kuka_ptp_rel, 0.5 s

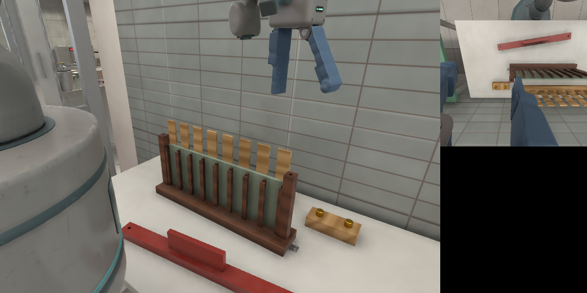R joints 12 22 119 0 39 -12, 480 -94 443, 0 0 -100, 0 100 0, 90. Torso joints 410. Base. Camera 104 -411 534, 54 74 -40, 80 -60 0

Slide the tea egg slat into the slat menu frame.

PTP_REL {A1 -0.11, A2 0.05, A3 -0.06, A4 -0.05, A5 0.02, A6 0.15}
SET_base({forward 2.2, left 14.0, turn_left 0.00})
